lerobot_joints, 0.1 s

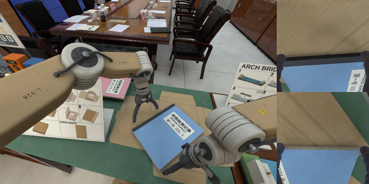R joints 92 14 -112 130 -67 -22 67, 260 -113 39, 10 14 -98, -72 69 3, 126, tips 0 -75 146, 0 74 146. L joints 92 -9 -124 45 -60 36 -72, 451 53 38, -14 -17 -98, 71 -70 2, 126, tips 0 74 146, 0 -74 147. Torso joints 496. Base. Head 13 46. Camera 101 17 566, 68 15 -72, 22 -98 0
{"right_j1.pos": 92.3, "right_j2.pos": 13.7, "right_j3.pos": -111.8, "right_j4.pos": 130.4, "right_j5.pos": -67.2, "right_j6.pos": -21.8, "right_j7.pos": 66.7, "right_grip.pos": 100, "right_thumb_x.pos": 0.0, "right_thumb_y.pos": -74.7, "right_thumb_z.pos": 145.6, "right_index_x.pos": 0.0, "right_index_y.pos": 73.8, "right_index_z.pos": 146.5, "left_j1.pos": 92.3, "left_j2.pos": -9.3, "left_j3.pos": -123.8, "left_j4.pos": 45.1, "left_j5.pos": -59.6, "left_j6.pos": 35.6, "left_j7.pos": -72.3, "left_grip.pos": 100, "left_thumb_x.pos": 0.0, "left_thumb_y.pos": 74.4, "left_thumb_z.pos": 146.2, "left_index_x.pos": 0.0, "left_index_y.pos": -73.9, "left_index_z.pos": 146.9, "t1.pos": 495.9, "forward.pos": 0.0, "left.pos": 0.0, "turn_left.pos": 0.0, "pan.pos": 12.5, "tilt.pos": 45.8}

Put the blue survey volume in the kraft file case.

{"right_j1.pos": 91.8, "right_j2.pos": 14.0, "right_j3.pos": -112.4, "right_j4.pos": 129.7, "right_j5.pos": -67.1, "right_j6.pos": -22.7, "right_j7.pos": 65.5, "right_grip.pos": 100, "right_thumb_x.pos": 0.0, "right_thumb_y.pos": -74.6, "right_thumb_z.pos": 145.7, "right_index_x.pos": 0.0, "right_index_y.pos": 73.1, "right_index_z.pos": 147.0, "left_j1.pos": 91.9, "left_j2.pos": -8.7, "left_j3.pos": -123.0, "left_j4.pos": 46.8, "left_j5.pos": -60.0, "left_j6.pos": 33.9, "left_j7.pos": -71.4, "left_grip.pos": 100, "left_thumb_x.pos": 0.0, "left_thumb_y.pos": 74.3, "left_thumb_z.pos": 146.2, "left_index_x.pos": 0.0, "left_index_y.pos": -73.0, "left_index_z.pos": 146.9, "t1.pos": 495.9, "forward.pos": 0.0, "left.pos": -0.1, "turn_left.pos": 0.0, "pan.pos": 12.4, "tilt.pos": 45.8}
